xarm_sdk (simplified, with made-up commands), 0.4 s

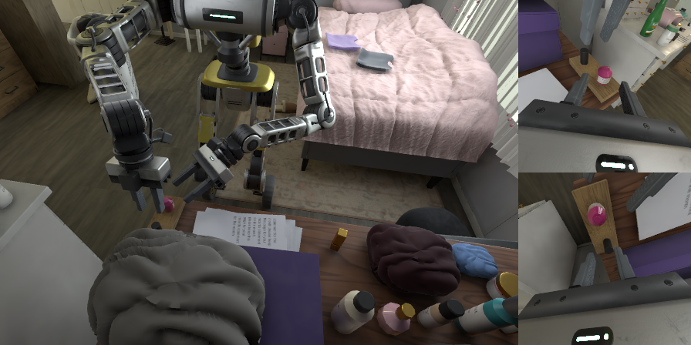R 622 -53 98, 22 6 -97, 2 100 6, 34. L 541 -13 63, 65 -66 -37, -71 -71 0, 54. Camera 916 217 589, -66 -7 -74, -15 99 4
right.set_servo_cartesian([622.1, -52.8, 97.9, 176.3, 12.6, 178.1])
right.set_gripper_position(266)
left.set_servo_cartesian([540.6, -13.5, 62.7, 179.6, -68.0, -44.7])
left.set_gripper_position(420)

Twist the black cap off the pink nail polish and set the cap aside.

right.set_servo_cartesian([598.3, -60.4, 141.7, 174.5, 16.5, 170.2])
left.set_servo_cartesian([511.9, 15.2, 87.6, 179.4, -68.0, -44.6])
